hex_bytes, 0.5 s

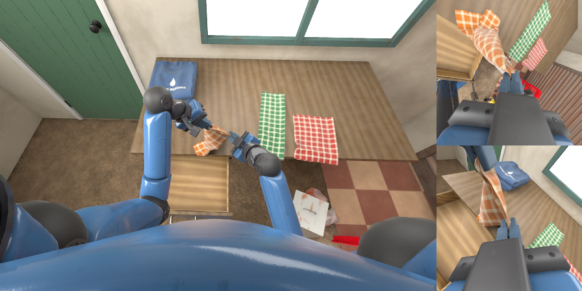R 54 641 385, -42 50 75, 58 -49 65, 7. L -39 570 392, 53 82 22, 76 -58 30, 3. Base. Camera 1714, 0 88 47, 100 0 0

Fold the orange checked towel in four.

9EA8B36F583868A5A3EBC84C7BA6695FE791536F41800800800
